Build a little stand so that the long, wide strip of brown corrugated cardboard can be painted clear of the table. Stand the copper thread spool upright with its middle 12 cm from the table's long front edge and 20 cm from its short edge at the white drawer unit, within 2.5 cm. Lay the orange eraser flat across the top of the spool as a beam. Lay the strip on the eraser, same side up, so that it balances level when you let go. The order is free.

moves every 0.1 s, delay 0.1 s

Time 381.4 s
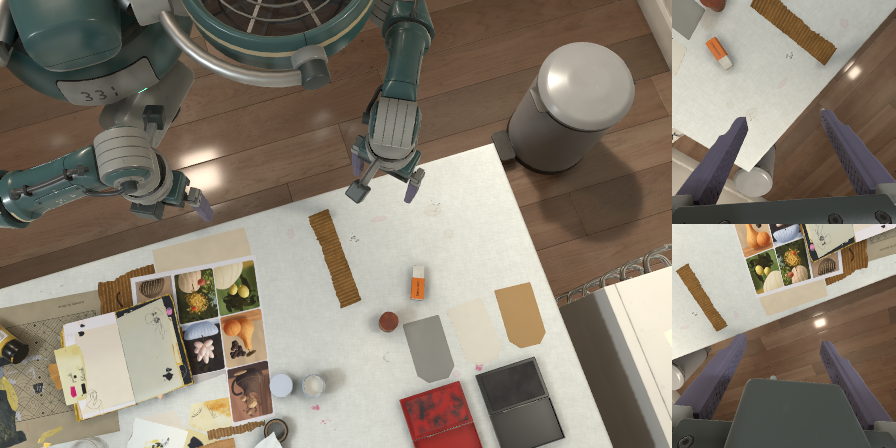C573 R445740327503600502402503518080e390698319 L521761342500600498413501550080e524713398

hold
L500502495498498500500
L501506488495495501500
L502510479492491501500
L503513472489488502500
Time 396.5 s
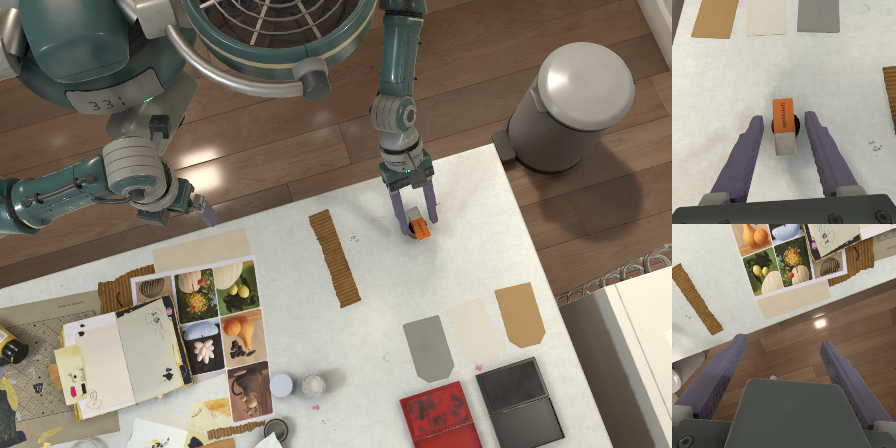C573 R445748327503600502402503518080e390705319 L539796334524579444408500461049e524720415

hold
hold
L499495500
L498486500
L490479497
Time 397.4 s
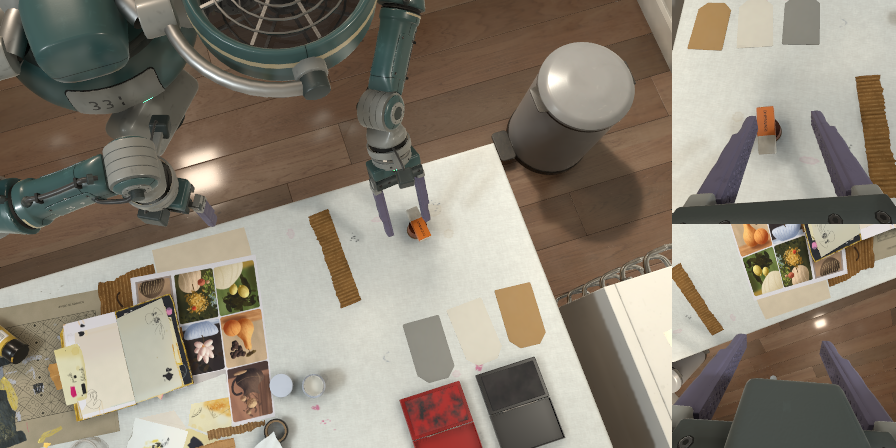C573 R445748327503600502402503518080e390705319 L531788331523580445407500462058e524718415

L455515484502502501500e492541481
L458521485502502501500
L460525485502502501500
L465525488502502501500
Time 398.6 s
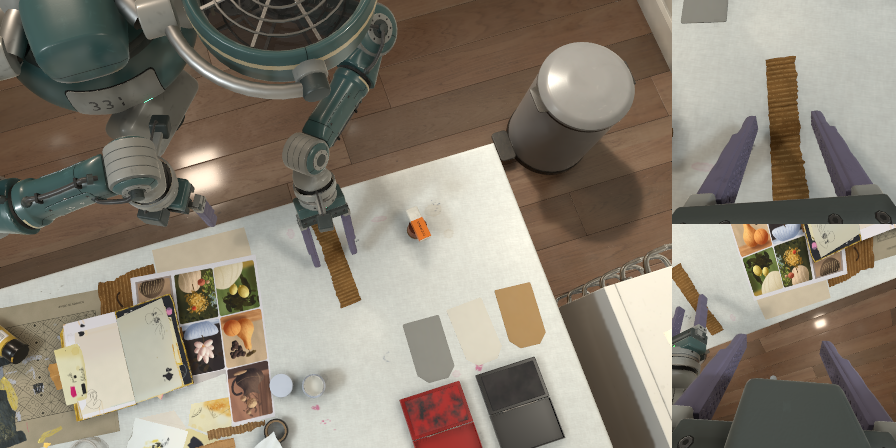C573 R445748327503600502402503518080e390705319 L501801321518584449406500467058e515745402

L500504499
L500506499
L500506500
L500506500
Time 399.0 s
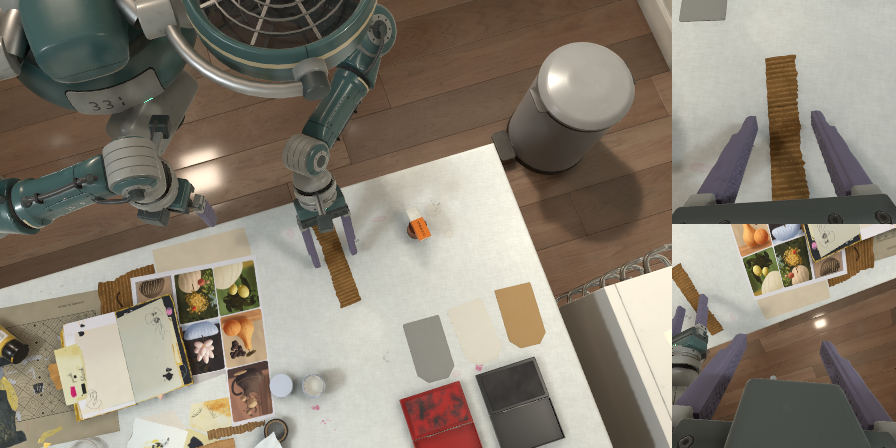C573 R445748327503600502402503518080e390705319 L502803321519584449406501467058e514746402

L500506499
L500505499
L500504500
L501503500
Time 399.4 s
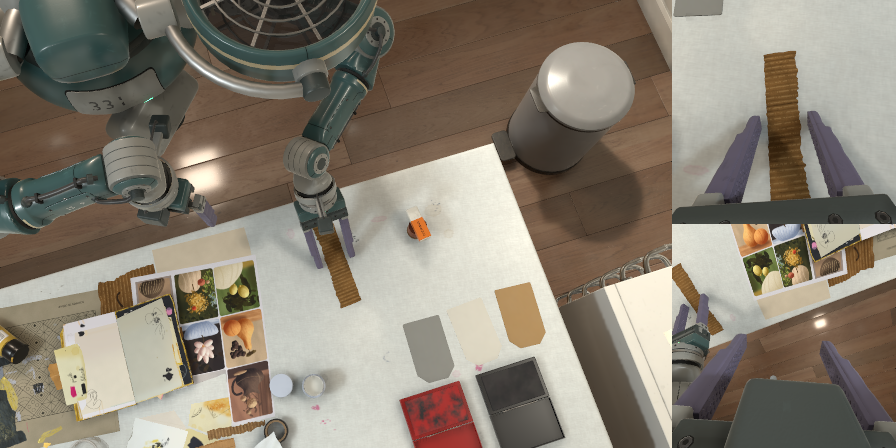C573 R445748327503600502402503518080e390705319 L502805321518584449406501467050e513747402

L500502500
L500500500
hold
hold
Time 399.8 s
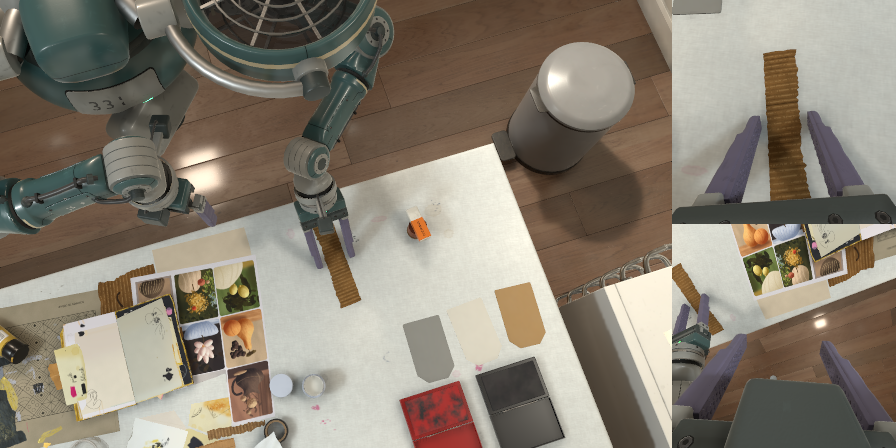C573 R445748327503600502402503518080e390705319 L502806321518584449406500467050e513747402

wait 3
L500500500500500500497
hold
L500500500500501500496
hold
L501500500500500500497
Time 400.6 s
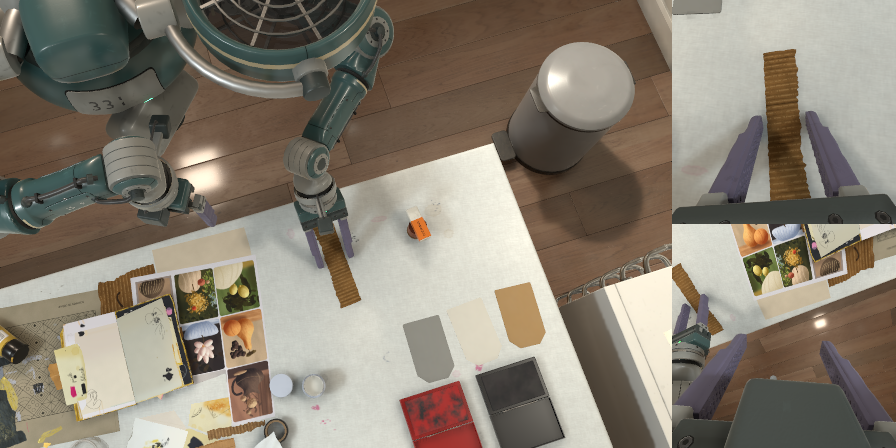C573 R445748327503600502402503518080e390705319 L501806321518584449406500467046e513747402

hold
L500500500500500500497
hold
L500500500500500500497
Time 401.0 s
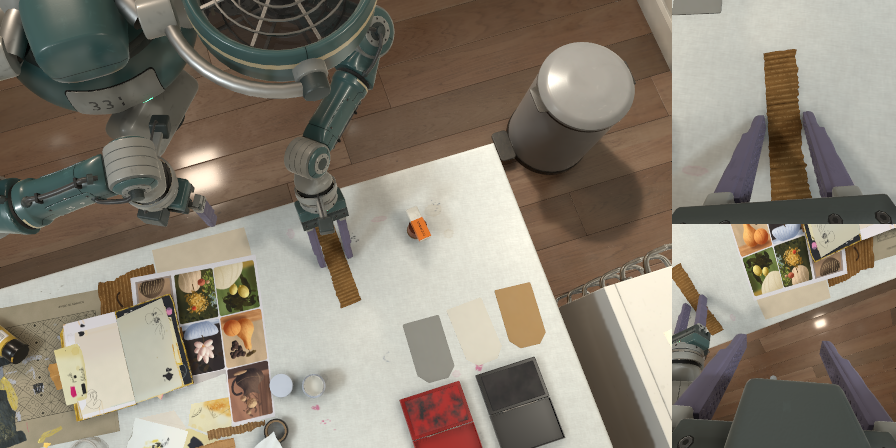C573 R445748327503600502402503518080e390705319 L502806321518584449406500467040e514747402

hold
hold
L500493500
L500483500
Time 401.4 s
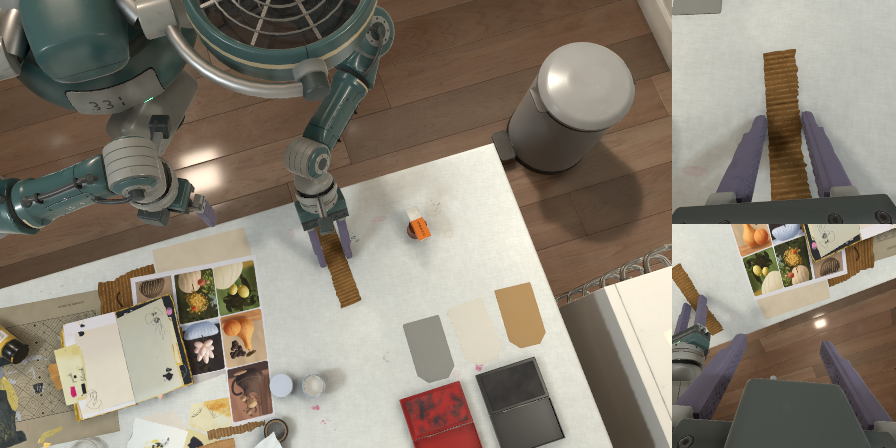C573 R445748327503600502402503518080e390705319 L502806321518584449406500467038e514747402

L505470501
L512461504500499500500
L525462509500498500500
L536472513500498500500
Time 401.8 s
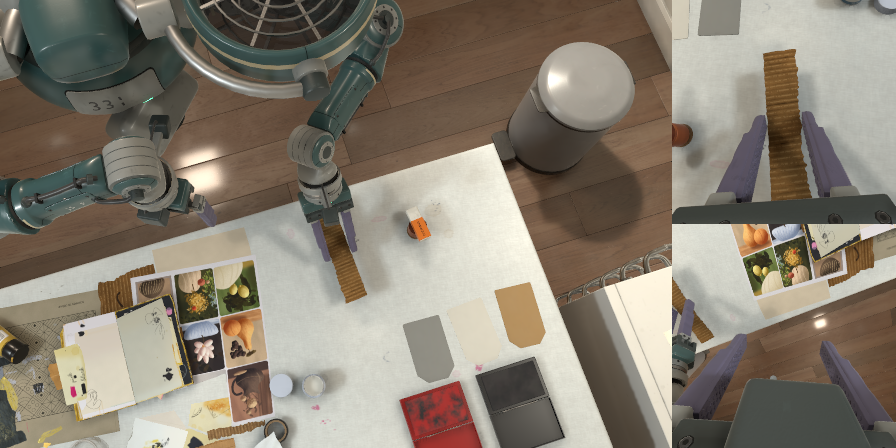C573 R445748327503600502402503518080e390705319 L505793322519584449406500466038e517742402

L544483516500498500500
L548492517500498500500
L548499517500498500500
L548503517500497500500
